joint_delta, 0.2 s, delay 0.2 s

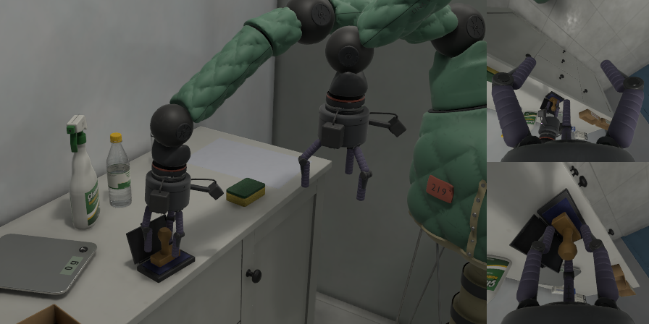R joints 6 72 3 48 -26 52 -10, 736 -229 53, 10 -1 -100, -29 96 -4, 48. L joints -24 34 16 94 -26 46 44, 495 -18 208, 0 0 -100, 0 100 0, 102. Torso joints 287. Camera 1171 713 708, -50 -76 -42, -84 54 2

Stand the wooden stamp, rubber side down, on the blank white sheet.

R499496500503500501501500 L500499500501500500500500
